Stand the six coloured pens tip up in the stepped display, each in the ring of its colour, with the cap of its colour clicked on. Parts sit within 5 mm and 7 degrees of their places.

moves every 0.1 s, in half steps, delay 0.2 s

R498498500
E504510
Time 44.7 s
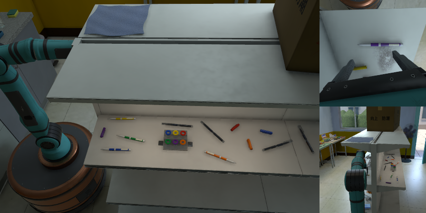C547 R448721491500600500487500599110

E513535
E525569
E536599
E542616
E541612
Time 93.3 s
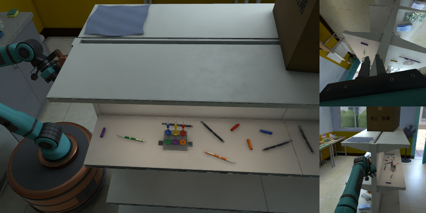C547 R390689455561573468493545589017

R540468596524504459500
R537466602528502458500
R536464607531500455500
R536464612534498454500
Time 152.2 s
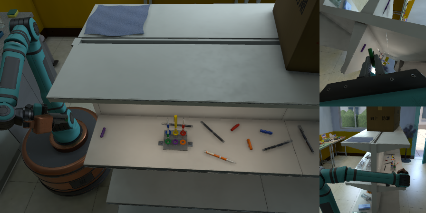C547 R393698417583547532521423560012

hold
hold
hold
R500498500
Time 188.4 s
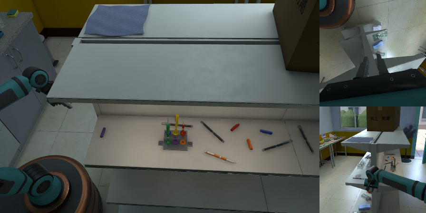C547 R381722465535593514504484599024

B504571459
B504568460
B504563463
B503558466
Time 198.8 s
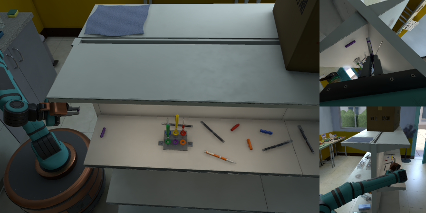C547 R404696424579544542483450585008

B500443538
B500439541
B500435543
B500431545
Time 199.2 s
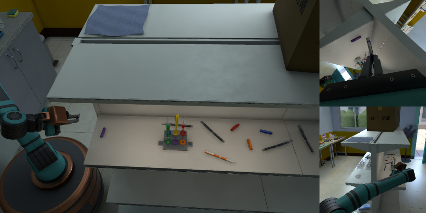C547 R406696413575544549474450583008

B501428548
B501425550
B501423551
B500421552
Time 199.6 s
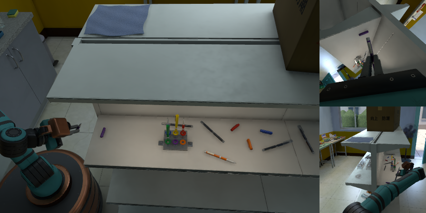C547 R410696399568544559464450579008

B501421552
B501420552
B501421552
B501421552
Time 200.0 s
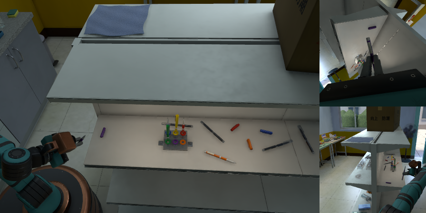C547 R417696383559544568453450573008

B501423551
B501424550
B500427549
B500430547
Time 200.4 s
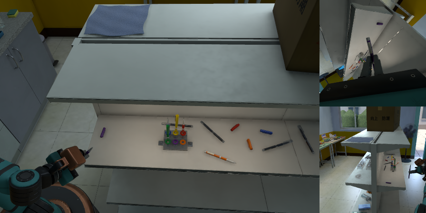C547 R426696369548544576443450565008

B500434544
B501437541
B500442538
B500447535
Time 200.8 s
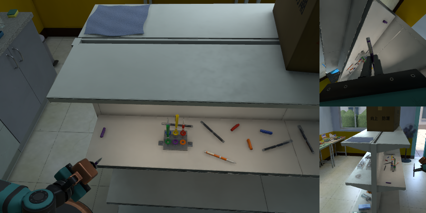C547 R436696358538544581435450558008

B499452532
B500457528
B500463524
B500470520
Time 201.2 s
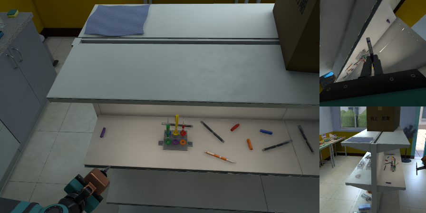C547 R444696350530544584430450551008

B499476516
B499483512
B500489507
hold
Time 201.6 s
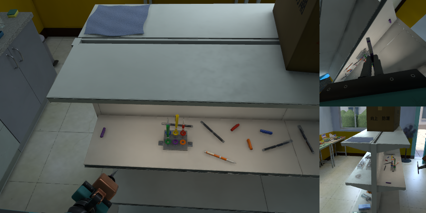C547 R449696346525544586427450547008

B504493503
B510485506
B517473511
B524463514
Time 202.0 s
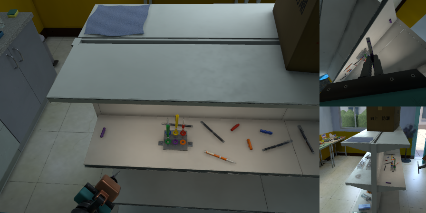C547 R450696346525544586426451546008

B529455518
B534449521
B537445523
B539442524
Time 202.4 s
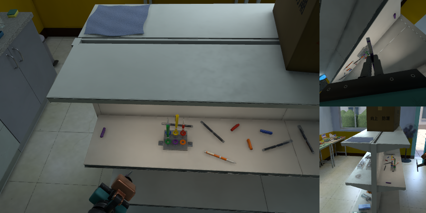C547 R466696346521544587425450543008

B539442524
B537444523
B534448521
B530454518
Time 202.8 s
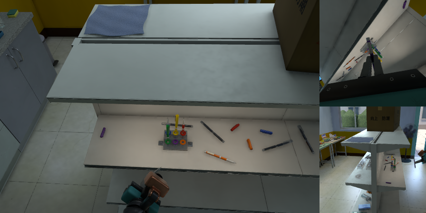C547 R490696348515544588422450538008

B525462515
B519471512
B512482508
hold
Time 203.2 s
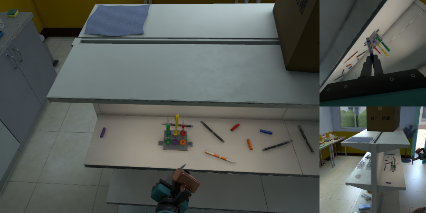C547 R508696350510544589420450534008

hold
hold
hold
hold
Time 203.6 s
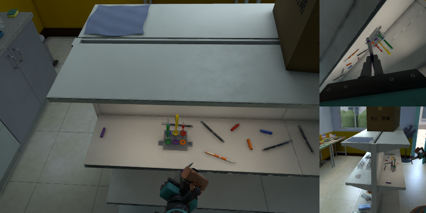C547 R510696351510544589420450533008

R501498508501494497500
R499500524503486492500
R500500552508472484500
R500502577512458476500
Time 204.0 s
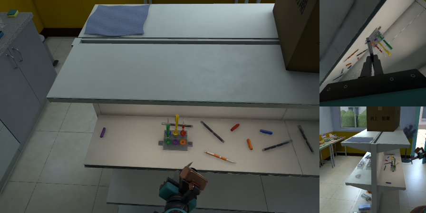C547 R510696352508544590418451531008

R499502610520444466500
R497506635525434461500
R497508655533432454500
R496510658536436454500
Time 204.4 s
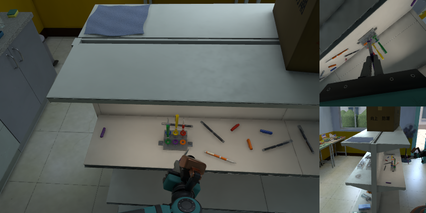C547 R510696367491537593407464505008

R495512650537446456500
R493516631535456461500
R494518598528468472500
R496516566521480481500
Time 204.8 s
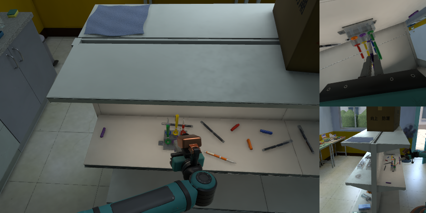C547 R510699391468525591405489470008

R498510535512490490500
hold
hold
hold
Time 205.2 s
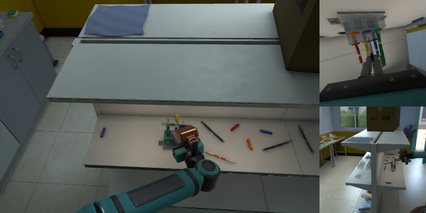C547 R509701400462520590408500461008

hold
R496504498496500498500
R494510498494500500500
R494514498494500500500
R496516498
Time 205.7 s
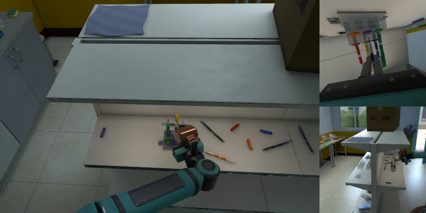C547 R509702400462521590408500461008

R498516499498500499500
R499516497
hold
hold
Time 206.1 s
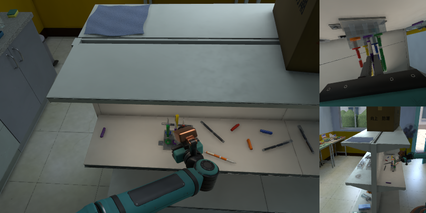C547 R509704400462523590408500461008

R499502497
hold
hold
R499506497
R499514497
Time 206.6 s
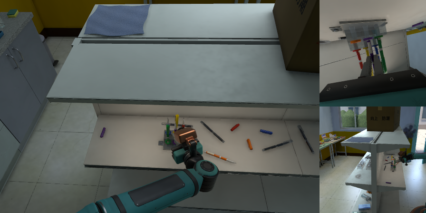C547 R509706400462522590408500461008

R499526497
R499534497
R499534497
R499528497498500499500
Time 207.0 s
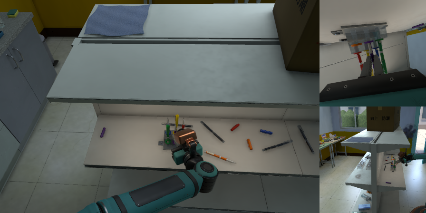C547 R509709400462523590408500461008

R499518497
hold
hold
hold
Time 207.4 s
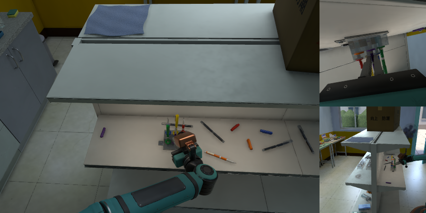C547 R509713400462523590408500461008

R499500497500500500509
hold
hold
R498496499
hold
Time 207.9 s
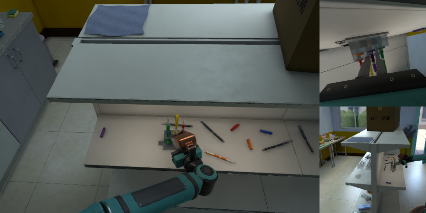C547 R509713400462523590408500461017

hold
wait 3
R504496486
R505494474498498499500
R494492458491494496500
